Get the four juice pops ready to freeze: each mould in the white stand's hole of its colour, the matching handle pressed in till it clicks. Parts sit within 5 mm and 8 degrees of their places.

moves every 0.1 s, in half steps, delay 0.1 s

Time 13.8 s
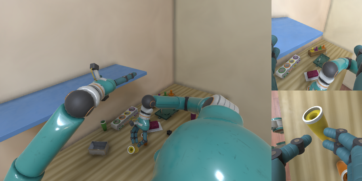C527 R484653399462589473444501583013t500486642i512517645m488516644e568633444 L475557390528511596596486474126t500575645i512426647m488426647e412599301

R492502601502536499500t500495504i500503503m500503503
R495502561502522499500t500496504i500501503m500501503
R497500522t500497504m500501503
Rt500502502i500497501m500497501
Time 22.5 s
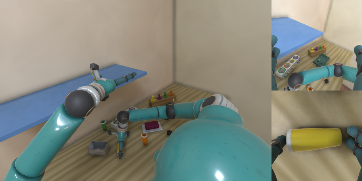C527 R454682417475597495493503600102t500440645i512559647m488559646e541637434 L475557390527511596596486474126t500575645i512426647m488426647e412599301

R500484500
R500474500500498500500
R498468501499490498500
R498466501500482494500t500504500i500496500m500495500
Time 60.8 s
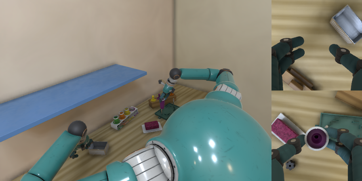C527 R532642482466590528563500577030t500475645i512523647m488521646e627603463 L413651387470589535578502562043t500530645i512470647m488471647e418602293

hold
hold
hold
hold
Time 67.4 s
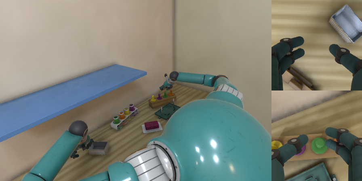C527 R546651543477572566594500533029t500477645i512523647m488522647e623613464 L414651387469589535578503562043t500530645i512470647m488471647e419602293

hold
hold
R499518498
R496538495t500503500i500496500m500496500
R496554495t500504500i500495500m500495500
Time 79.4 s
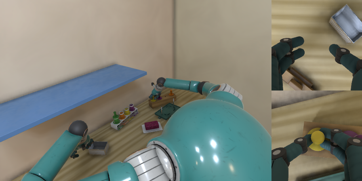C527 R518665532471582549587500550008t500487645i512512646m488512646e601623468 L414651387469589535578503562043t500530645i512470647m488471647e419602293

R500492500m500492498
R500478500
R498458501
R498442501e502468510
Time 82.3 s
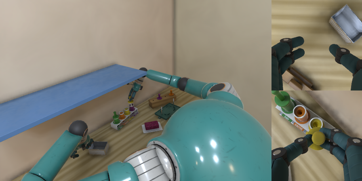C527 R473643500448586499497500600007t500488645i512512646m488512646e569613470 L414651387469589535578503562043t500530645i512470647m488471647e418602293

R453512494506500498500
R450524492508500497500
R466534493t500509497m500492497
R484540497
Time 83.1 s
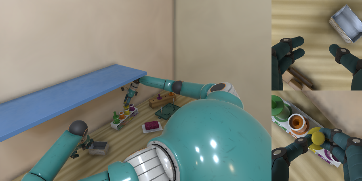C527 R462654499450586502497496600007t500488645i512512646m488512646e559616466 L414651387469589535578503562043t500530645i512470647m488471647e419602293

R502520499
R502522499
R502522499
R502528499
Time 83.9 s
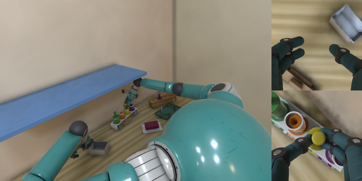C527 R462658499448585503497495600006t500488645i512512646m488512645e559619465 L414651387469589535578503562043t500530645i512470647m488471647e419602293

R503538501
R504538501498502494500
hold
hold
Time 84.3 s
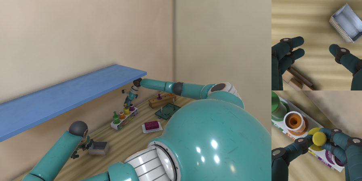C527 R461658499448585504498494600006t500489643i512512646m488513644e559618466 L414651387469589535578503562043t500530645i512470647m488471647e419603293

R503526501t500506498i500494498m500494499
R503516501t500502499i500498499m500498500
R503508501t500499500i500501500m500501500
R503500501t500498500i500502500m500502500
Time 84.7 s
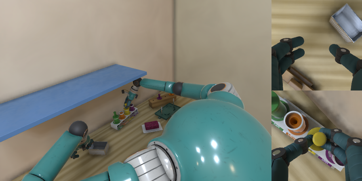C527 R462658499449586504498494600007t500489643i512512646m488513644e559618466 L414651387469589535578503562043t500530645i512470647m488471647e419603293

R503496501t500497500i500503500m500503500
R501494502t500496500i500504500m500504500
R500494500t500492501i500508500m500508501
R499492498t500493502m500506502
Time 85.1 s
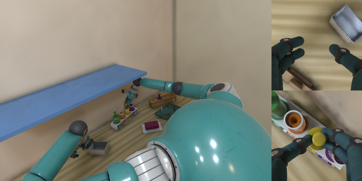C527 R462658499450586503498495600013t500485643i512515646m488516645e559617466 L414650387469589535578503562043t500530645i512470647m488471647e418602293

R500480500t500494502
R501466502
R508452505500502500500
R519446510500508500500t500498500m500501500
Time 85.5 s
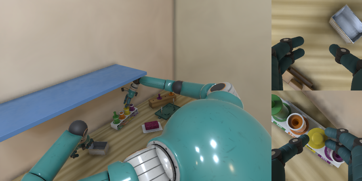C527 R462653499450586503498495600026t500478645i512522646m488522646e559615466 L414650387469588535578503562043t500530645i512470647m488471647e419602293

R545456524497516499500i500501501
R573476537497522499500
R592490548497528499500
R596496553497532499500
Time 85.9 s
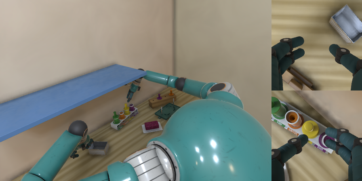C527 R471644504451587508509496600029t500476645i512523647m488522646e567612470 L414650387469589535578503562043t500530645i512470647m488471647e419602293

R597500552497536499500e581496511
R597502550499536498500e577492508
R594502549499538498500
R592500550497538499500
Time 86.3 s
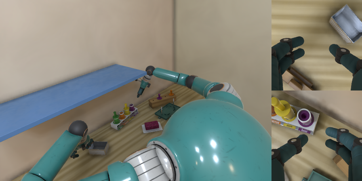C527 R492643516455587519534497594029t500476645i512523647m488523646e584611472 L414651387469589535578503562043t500530645i512470647m488471647e419602293

R595502551497538499500
R597502550498538501500
R597500550498536501500
R597502550497534499500
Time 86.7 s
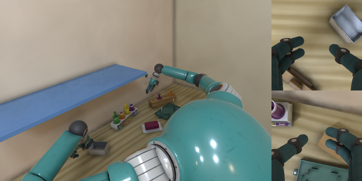C527 R512643527461587529559499581029t500476645i512523647m488523646e598610472 L414650387469589535578503562043t500530645i512470647m488471647e419602293

R582512545499528498500
R569524537500522500500e535496492
R542534521500514500500
R520536510500510500500
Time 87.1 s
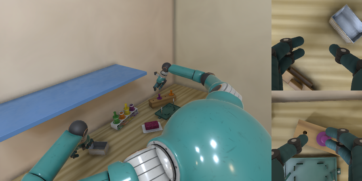C527 R530646537468588536574500567029t500476645i512523647m488523646e607609470 L414650387469589535578503562043t500530645i512470647m488471647e419602293

R505526502
hold
hold
hold
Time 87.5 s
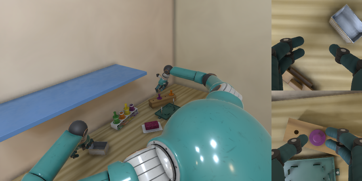C527 R533651538469588537577500563029t500476645i512523647m488523646e608610470 L414651387469589535578503562043t500530645i512470647m488471647e419602293

R499518498
R499538498t500504500i500495500m500496500
R500554500t500505500i500494500m500495500
R500558500
R502550499t500505500i500494499m500495500
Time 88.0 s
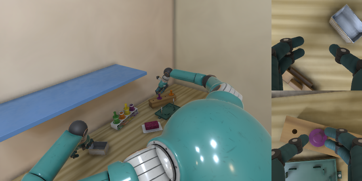C527 R533657538469588537577500564024t500479645i512520647m488520646e608614469 L414651387469589535578503562043t500530645i512470647m488471647e419602293

R502536499t500505500i500494499m500495500
R500518500i500494500m500495500
Rt500505500i500495500m500495500
R500502500t500505500i500496500m500495500
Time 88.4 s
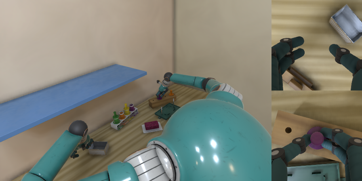C527 R533665538469588537577500563012t500484645i512513646m488515646e608617468 L414651387469589535578503562043t500530645i512470647m488471647e419602293

Rt500499500i500499500m500495500
Rt500502499i500498499m500499499
Rt500507497i500494498m500496498
Rt500512495i500492497m500494497
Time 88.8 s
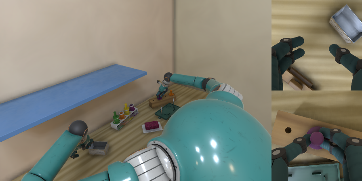C527 R533665538469588537577500563010t500485646i512512647m488511647e608617468 L414651387469589535578503562043t500530645i512470647m488471647e419602293

Ri500492497
R500498500i500492497m500493497
R500486500
R500470500t500510496i500491497
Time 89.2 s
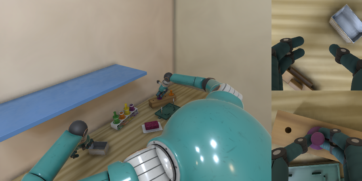C527 R533665538469588537577500563007t500487645i512511647m488511646e608617468 L414651387469589535578503562043t500530645i512470647m488471647e419602293

R498450501m500492497
R496436501
R491430499499498498500t500511496i500491496
R482430492497494499500e489466510
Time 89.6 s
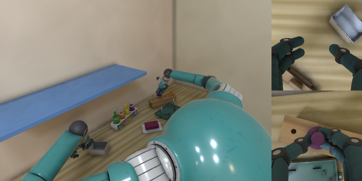C527 R532656538469588537577500563007t500487645i512511647m488511646e608613469 L414651387469589535578503562043t500530645i512470647m488471647e419602293

R456444478497488499500e476474511
R432462465497482499500e462488512
R414482456497478499500e448500510
R408494452497476499500
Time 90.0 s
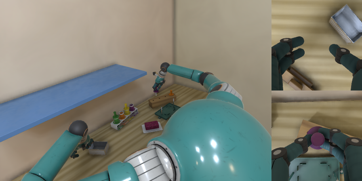C527 R524644533467588533572500570006t500487645i512511646m488511646e603608471 L414650387469589535578503562043t500530645i512470647m488471647e419602293

R407498453499474498500
R406502451497474497500
R406500451497474497500
R406500451497476499500
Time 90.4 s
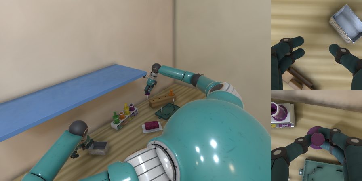C527 R504643523464590526558500582006t500487645i512511646m488511646e589610473 L414651387469589535578503562043t500530645i512470647m488471647e419602293

R414500455499480498500
R421500458499482498500
R437500467500486500500
R460500478500492500500
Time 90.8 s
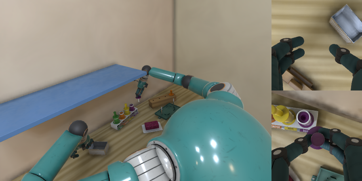C527 R485643512462590519544500590006t500487645i512511646m488511646e574610471 L414651387469589535578503562043t500530645i512470647m488471647e419602293

R481500490
hold
hold
hold
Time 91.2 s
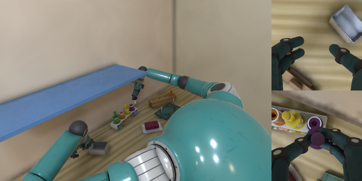C527 R480643509461590517540500591006t500487645i512511646m488511646e569610471 L414651387469589535578503562043t500530645i512470647m488471647e419602293

R500500500
R496500501
R482502504
R467506508
R456518507
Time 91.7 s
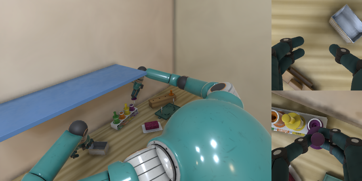C527 R478643510461590517541500591006t500487645i512511646m488511646e568610470 L414651387469589535578503562043t500530645i512470647m488471647e419602293

R458534509502500499500
R476544504e478508491
R494544502
R503538501
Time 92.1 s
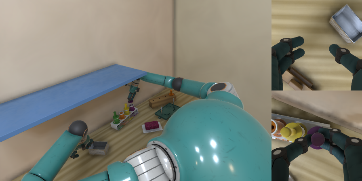C527 R470651511461591518540500591006t500487645i512511646m488511646e559610468 L414651387469589535578503562043t500530645i512470647m488471647e419602293

R502532499
R499526498
R500524500
R500522500
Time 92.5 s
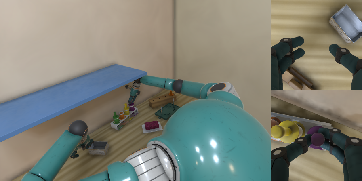C527 R471657511461590518541500591006t500488645i512511646m488511646e560614467 L414651387469589535578503562043t500530645i512470647m488471647e419602293

R502524499
R502532499
R503538501
R502538499
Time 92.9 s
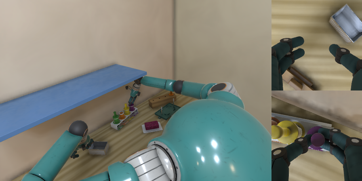C527 R470658511460590519541499591006t500488645i512510646m488511645e560615467 L414650387469588535578503562043t500530645i512470647m488471647e419602293

hold
hold
hold
R503526501t500508497i500494498m500494499
R503516501t500503499i500498499m500498500
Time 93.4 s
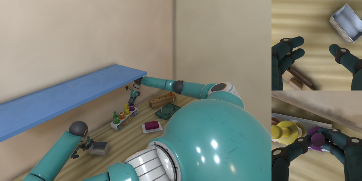C527 R470658511460590519540499591006t500488645i512510646m488512645e560615467 L414651387469589535578503562043t500530645i512470647m488471647e419602293

R503508501t500499500i500501500m500501500
R501500502t500498500i500502500m500502500
R500496500t500497500i500503500m500504500
R500494500t500496500i500504500m500504500
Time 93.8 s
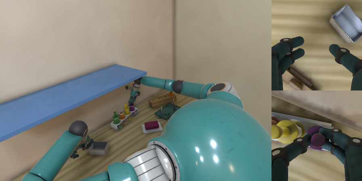C527 R471658511461590518541499591010t500486645i512512646m488513645e560615467 L414651387469589535578503562043t500530645i512470647m488471647e418602293

R500494500t500491500i500510500m500510501
R500492500m500507501
R500482500
R501468502t500498501i500502501
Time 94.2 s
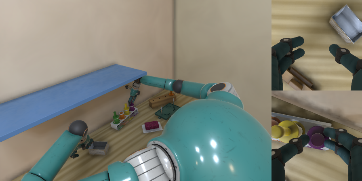C527 R471656511461590518541500591026t500478645i512521646m488521646e560614467 L414650387469588535578503562043t500530645i512470647m488471647e419602293

R506452504500502500500
R517448507501504502500i500501501m500501501
R542456517501506504500
R569474526502510506500e571494521
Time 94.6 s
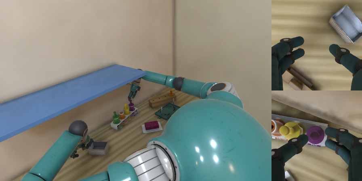C527 R473646512460590519542499591028t500477646i512522647m488522646e561610468 L414650387469589535578503562043t500530645i512470647m488471647e419602293

R587488535502512506500
R595496538503514508500
R597500539505516509500
R599502539505518509500
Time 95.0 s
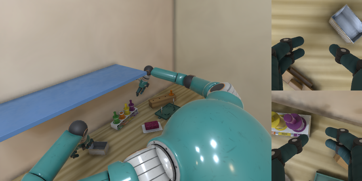C527 R492643520458587525551500586029t500477646i512523647m488523647e579611472 L414650387469589535578503562043t500530645i512470647m488471647e419602293

R599502539505518509500
R596502538507518508500
R596502538507520508500
R599502539507520508500e587490481
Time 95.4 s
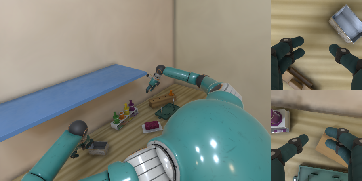C527 R513643529456583535562499578029t500477646i512523647m488523647e599612471 L414650387469589535578503562043t500530645i512470647m488471647e419602293

R599502539507520508500e586484478
R599500539509518507500
R599502539509518507500
R599500539507518508500
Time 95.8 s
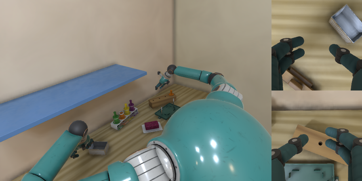C527 R534643538457578546573499569029t500477646i512523647m488523647e617609467 L414651387469589535578503562043t500530645i512470647m488471647e419602293

R599502539506518506500
R596502538508516505500
R584512532508512504500
R566522525505510502500
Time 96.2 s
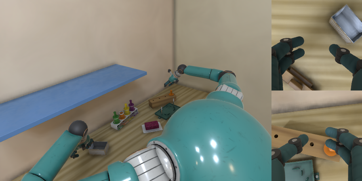C527 R554644546459573555580500559029t500477646i512523647m488523647e630606461 L414650387469589535578503562043t500530645i512470647m488471647e419602293

R540532516503508501500
R518534508503504501500e508506493
R505524502
hold
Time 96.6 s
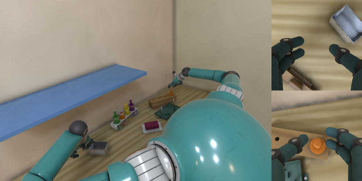C527 R561650549461571558583500556029t500477646i512523647m488523647e634606459 L414651387469589535578503562043t500530645i512470647m488471647e419602293

R499500498500502500500
hold
hold
R498518501
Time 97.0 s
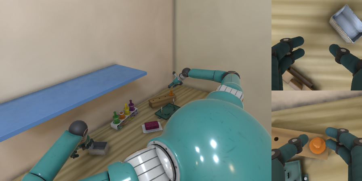C527 R561650549461571559583500555029t500477646i512523647m488523647e634606459 L414651387469589535578503562043t500530645i512470647m488471647e419602293

R497538499t500505500i500495500m500495500
R499554498t500506500i500494500m500494500
R499558498t500506500i500494500m500494500
R499552498t500506500i500494500m500494500
